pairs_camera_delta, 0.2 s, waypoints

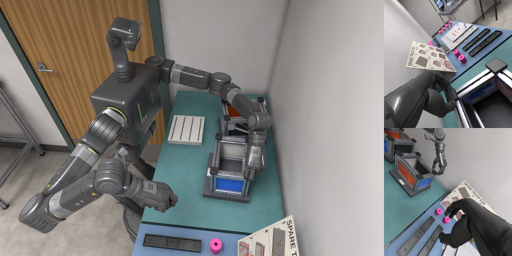R -104 241 800, 3 71 70, 99 -10 6, 43, tips 15 18 124, 24 75 126, 6 76 125, -10 40 66, -22 39 59. L 230 183 1021, 3 71 71, 17 -70 69, 27, tips 16 -26 124, 23 -68 125, 7 -68 125, -10 -43 56, -22 -42 51. Base. Camera 1904, -3 -71 -70

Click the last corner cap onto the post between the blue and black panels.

R: position x=+0 y=+0 z=+0 thumb thumb_x=+0 thumb_y=+0 thumb_z=+0 index index_x=+0 index_y=+0 index_z=+0 middle middle_x=+0 middle_y=+0 middle_z=+0 ring ring_x=+0 ring_y=+0 ring_z=+0 little little_x=+0 little_y=+0 little_z=-1 | L: position x=+0 y=+1 z=+3 rotation rx=+0.1 ry=+0.0 rz=+0.0 grip=-15 thumb thumb_x=+3 thumb_y=-28 thumb_z=-10 index index_x=-2 index_y=+15 index_z=-5 middle middle_x=-1 middle_y=+12 middle_z=-5 ring ring_x=+0 ring_y=+1 ring_z=+0 little little_x=+1 little_y=+1 little_z=+0 | base forward=+0 left=+0 turn_left=+0.0
